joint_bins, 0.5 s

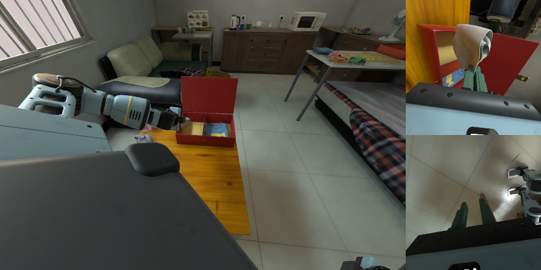R joints 117 41 -115 107 77 -64 -19, 463 -202 678, 0 1 -100, -100 2 0, 27. L joints 78 89 -79 110 10 -51 13, 491 604 760, 65 49 -58, 46 35 82, 4. Torso joints 331. Base. Head 50 45. Camera 191 62 1234, 46 54 -71, 77 -64 0

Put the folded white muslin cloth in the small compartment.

128 128 128 128 128 128 128 63 139 95 140 76 157 140 88 15 128 128 128 128 128 128
